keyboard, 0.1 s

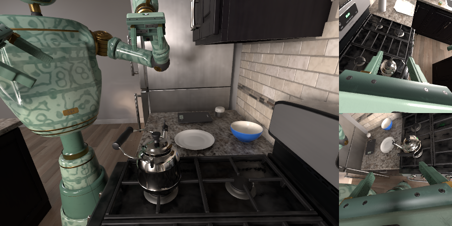R -300 26 386, 64 66 39, 23 31 -92, 110. L -58 -15 486, 8 60 -79, -100 0 -10, 60. Camera 1362, -2 36 93, 100 5 0

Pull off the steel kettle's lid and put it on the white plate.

L> a1 s1
